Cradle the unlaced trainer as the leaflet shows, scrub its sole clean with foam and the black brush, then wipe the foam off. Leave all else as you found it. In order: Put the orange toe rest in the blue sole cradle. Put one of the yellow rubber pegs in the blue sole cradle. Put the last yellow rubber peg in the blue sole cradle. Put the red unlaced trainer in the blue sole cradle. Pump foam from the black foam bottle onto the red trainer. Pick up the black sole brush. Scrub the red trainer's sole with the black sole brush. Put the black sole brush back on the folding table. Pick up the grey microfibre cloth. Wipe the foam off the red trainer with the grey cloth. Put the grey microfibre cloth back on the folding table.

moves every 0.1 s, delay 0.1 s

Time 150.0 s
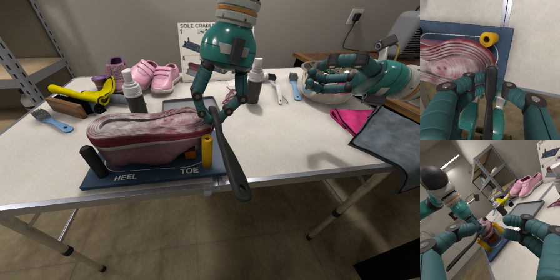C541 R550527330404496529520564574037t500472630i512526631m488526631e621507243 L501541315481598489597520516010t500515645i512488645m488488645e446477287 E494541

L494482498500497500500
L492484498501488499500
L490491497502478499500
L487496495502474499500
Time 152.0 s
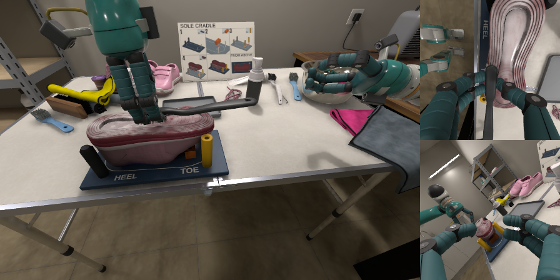C541 R550526330404496529520564574037t500472630i512526631m488526631e622506244 L475534305509600499485502599010t500515645i512488646m488488645e402484275 E494541

L501504500500501500500
L501509499
L500511499500501500500
L500510499
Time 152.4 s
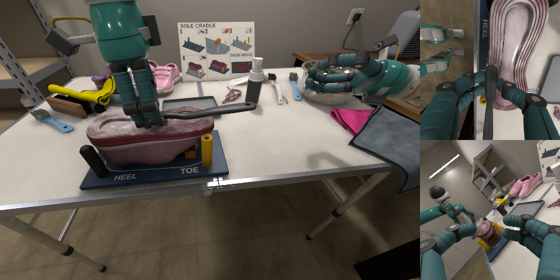C541 R550526330404496529520564574037t500472630i512526631m488526631e622506244 L475536305509600499486502599010t500515645i512488646m488488646e402485275 E494541

L500506499500501500500
hold
hold
L498500500
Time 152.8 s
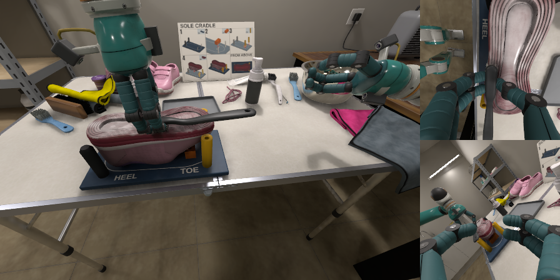C541 R550526330404496529520564574037t500472630i512526631m488526631e622506244 L475538305509600499487502599010t500515645i512488646m488488646e402486275 E494541

L484501499
L470501497
L463501495500500499500
L463502493
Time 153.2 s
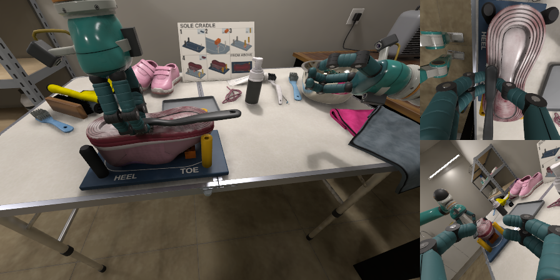C541 R550526330404496529520564574037t500472630i512526631m488526631e622506243 L466538304509600499487502599010t500515645i512488646m488488646e396485271 E494541

L464503493
L465503495
L471502498
L478502501
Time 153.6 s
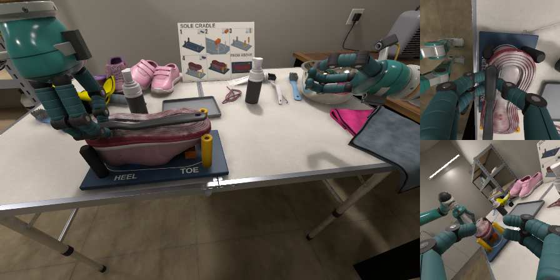C541 R550526330404496529520564574037t500472630i512526631m488526631e622507244 L451539302510600500487502599010t500515645i512488646m488488646e384482262 E494541

L481502505
L485503509
L502502513
L516502514
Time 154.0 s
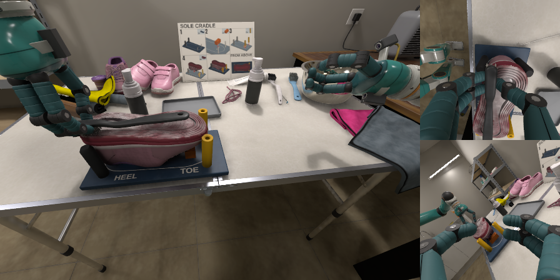C541 R550526330404496529520564574037t500472630i512526631m488526631e622507244 L444539305509600499487502599010t500515645i512488646m488488646e380481259 E494541

L504502511
L486502508
L495502510
L512502513
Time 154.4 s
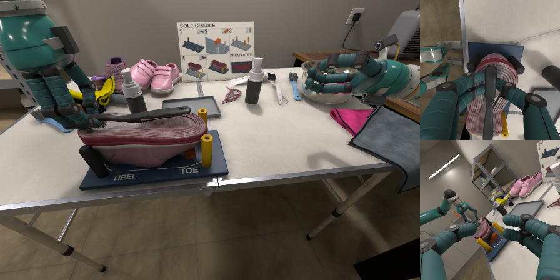C541 R550526330404496529520564574037t500472630i512526631m488526631e621507244 L444539309509600499487502599010t500515645i512488646m488488646e382481261 E494541

L503502512
L486502509
L495502512
L517502517
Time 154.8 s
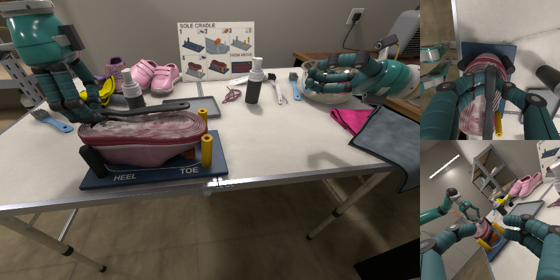C541 R550526330404496529520564574037t500472630i512526631m488526631e621507244 L443539314509600499487502599010t500515645i512488646m488488646e384481263 E494541

L533502514
L538502507
L539502502
L540502501
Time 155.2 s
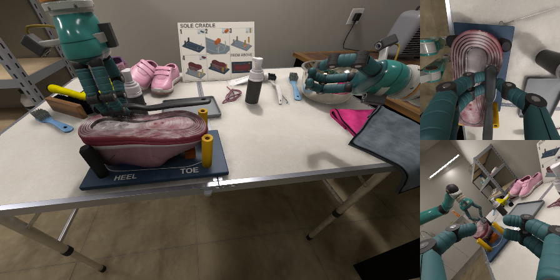C541 R550526330404496529520564574037t500472630i512526631m488526631e621506243 L456539319509600499487502599010t500515645i512488646m488488646e393482270 E494541

L540502502
L535502503
L509502497
L480502491
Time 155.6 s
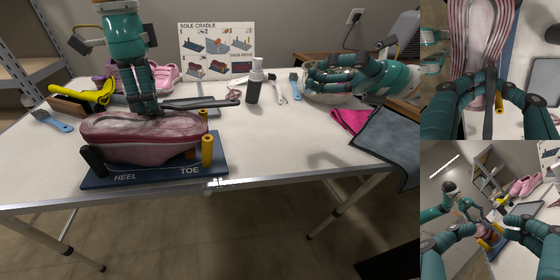C541 R550526330404496529520564574037t500472630i512526631m488526631e621506243 L471539319509600499487502599010t500515645i512488646m488488646e404484276 E494541

L465502493
L462502497
L462502498
L464502497
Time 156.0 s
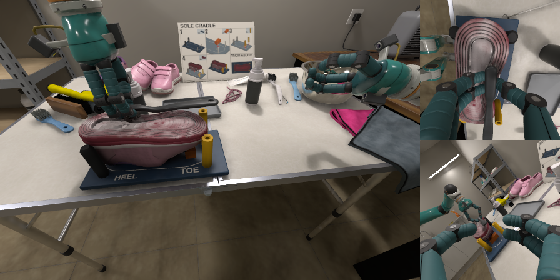C541 R550526330404496529520564574037t500472630i512526631m488526631e622507244 L456539317509600500487502599010t500515645i512488646m488488646e394483271 E494541

L471502495
L479502493
L484502493
L489502493
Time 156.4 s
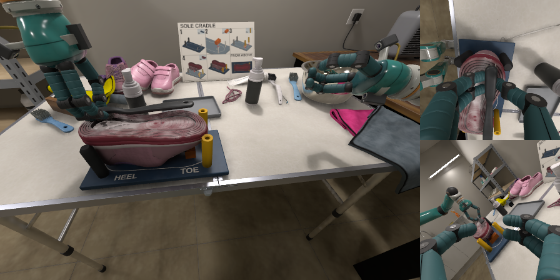C541 R550526330404496529520564574037t500472630i512526631m488526631e622507244 L445539315509600500487502599010t500515645i512488646m488488646e385481264 E494541

L506502490
L521502486
L509502480
L490502478
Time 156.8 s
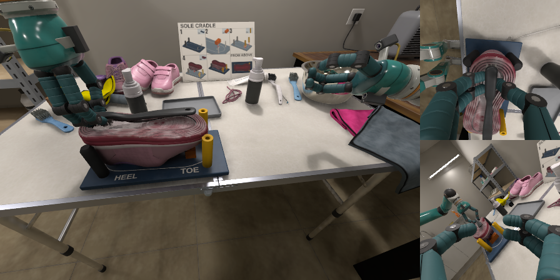C541 R550526330404496529520564574037t500472630i512526631m488526631e622506244 L448539309509600500487502599010t500515645i512488646m488488646e384482263 E494541

L500502483
L522502491
L535502499
L538502504
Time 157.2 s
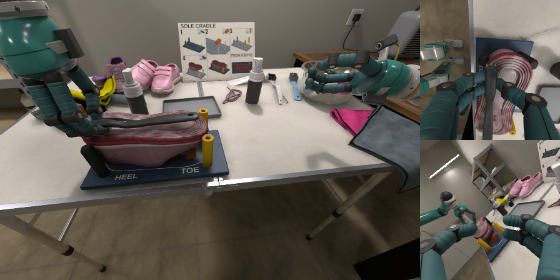C541 R550526330404496529520564574037t500472630i512526631m488526631e622507244 L451539304509600500487502599010t500515645i512488646m488488646e383482261 E494541

L539502506
L539502507
L539502506
L537502504
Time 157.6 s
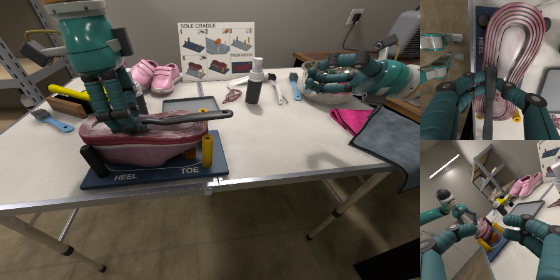C541 R550526330404496529520564574037t500472630i512526631m488526631e622507244 L467539306509600499487502599010t500515645i512488646m488488646e394485270 E494541

L524502502
Lt500478489i500515495
hold
hold
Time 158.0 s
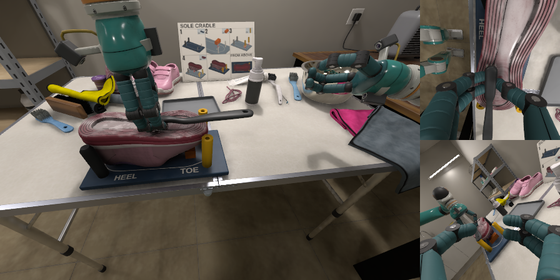C541 R550526330404496529520564574037t500472630i512526631m488526631e622507244 L474539307509600499487502599010t500515645i512488646m488488646e402487275 E494541

L502502501500500499500
L501501505501500492500
L500500510502500485500
L500500512503500482500
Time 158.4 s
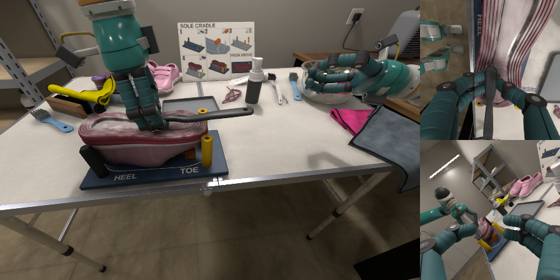C541 R550526330404496529520564574037t500472630i512526631m488526631e621506244 L474538308517599500487502599010t500515645i512488646m488488646e400487273 E494541

L498501512503499483500
L487503509502499489500
L476504504
L470504501500500499500
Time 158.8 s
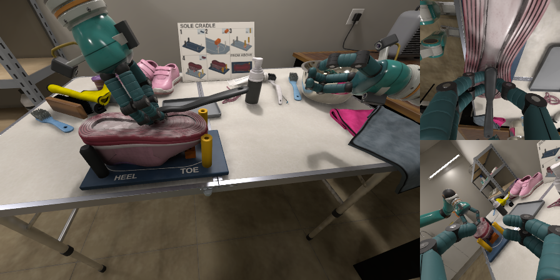C541 R550526330404496529520564574037t500472630i512526631m488526631e621507244 L471538312535593503487502599010t500515645i512487646m488488646e392491266 E494541

L469503499
L468502500
L469501500
L481502493
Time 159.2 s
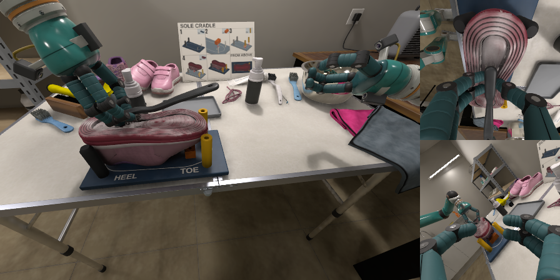C541 R550526330404496529520564574037t500472630i512526631m488526631e622506244 L457539312536593503487502599010t500515645i512487646m488488646e384489259 E494541

L496502487
L508502490
L513502497
L510503506
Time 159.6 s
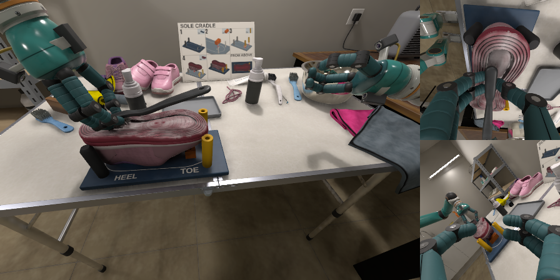C541 R550526330404496529520564574037t500472630i512526631m488526631e622507244 L456539309536593503487502599010t500515645i512488646m488488646e380488256 E494541

L502503513
L494503510
L489501502
L492501493
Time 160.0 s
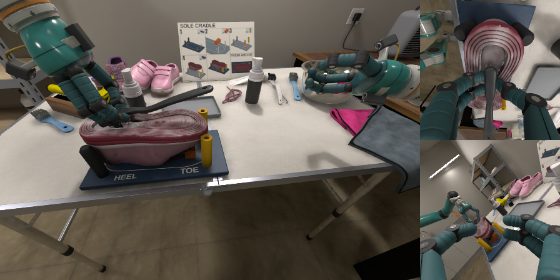C541 R550526330404496529520564574037t500472630i512526631m488526631e621507243 L456539312536593503487502599010t500515645i512487646m488488646e382488258 E494541

L500501487
L509502490
L513502497
L509503506
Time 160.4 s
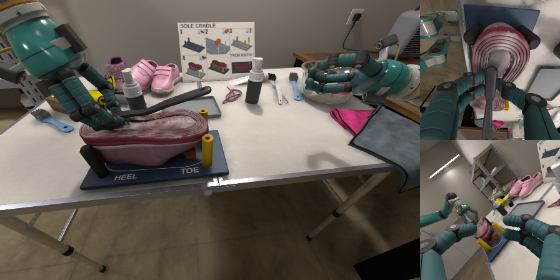C541 R550526330404496529520564574037t500472630i512526631m488526631e622507244 L456539309536593503487502599010t500515645i512488646m488488646e380488256 E494541

L502503513
L494502510
L489501502
L492501493i500516493
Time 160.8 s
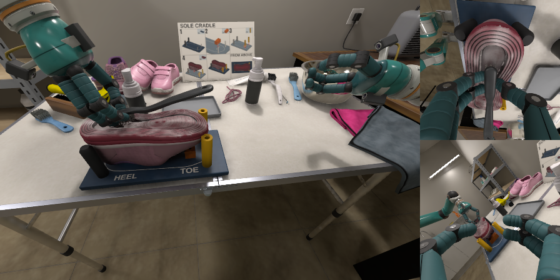C541 R550526330404496529520564574037t500472630i512526631m488526631e621507243 L456539312536593503487502599010t500514645i512487646m488488646e382488258 E494541

L500501487
L508502490
L513502497
L510502506
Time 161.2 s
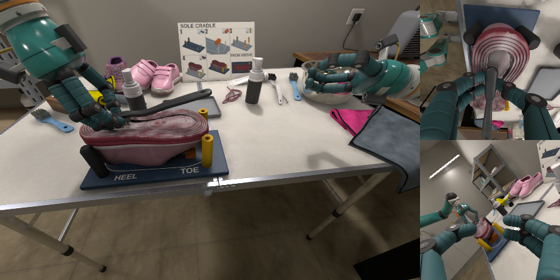C541 R550526330404496529520564574037t500472630i512526631m488526631e622506244 L456539309536593503487502599010t500515645i512488646m488488646e380488256 E494541

L502502513
L493502510
L489500502
L492501492
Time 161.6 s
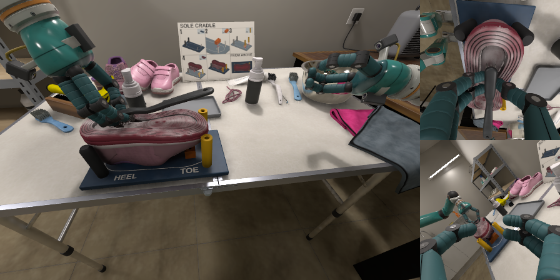C541 R550526330404496529520564574037t500472630i512526631m488526631e621506243 L456539312536593503487502599010t500515645i512487646m488488646e382488258 E494541

L501501487
L515501493
L527502500
L533502503
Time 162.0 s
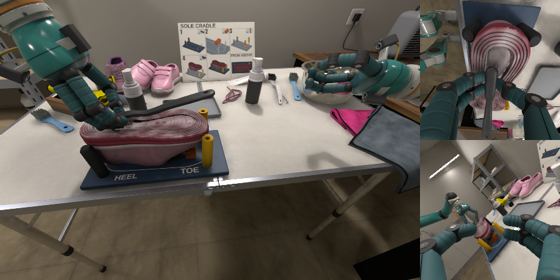C541 R550526330404496529520564574037t500472630i512526631m488526631e622507244 L458539310536593503487502599010t500515645i512488645m488488646e381488257 E494541

L532501504
L527500505
L518501506
L496502503
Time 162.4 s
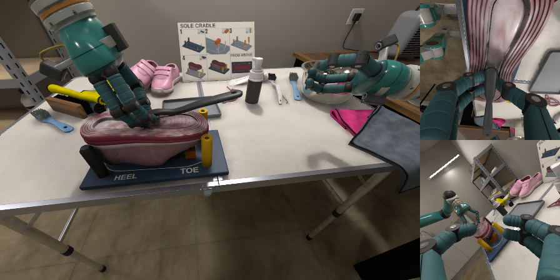C541 R550526330404496529520564574037t500472630i512526631m488526631e622507244 L470538311536593503487502599010t500515645i512488646m488487646e390491264 E494541

L475503500
L463503497
L464501495
L478501496
